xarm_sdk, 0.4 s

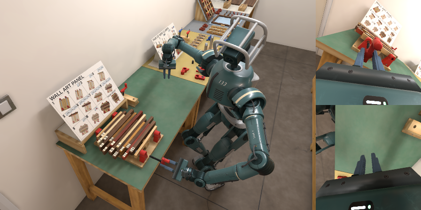R 331 -271 223, 0 0 -100, 97 -25 0, 18. L 526 273 76, 72 -69 2, -64 -66 39, 23. Base. Camera 738 846 1059, -22 -70 -68, -96 29 1
right.set_servo_cartesian([330.8, -270.6, 223.2, -180.0, -0.2, 75.7])
right.set_gripper_position(141)
left.set_servo_cartesian([525.9, 273.3, 76.3, 87.4, -67.3, 48.9])
left.set_gripper_position(177)
base.move(0.0, 0.0, 0.0)

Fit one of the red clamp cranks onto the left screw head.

right.set_servo_cartesian([330.5, -270.7, 222.9, -180.0, -0.2, 75.7])
left.set_servo_cartesian([543.3, 255.4, 76.3, 87.4, -67.3, 48.9])
left.set_gripper_position(3)
base.move(0.2, 0.1, 0.0)
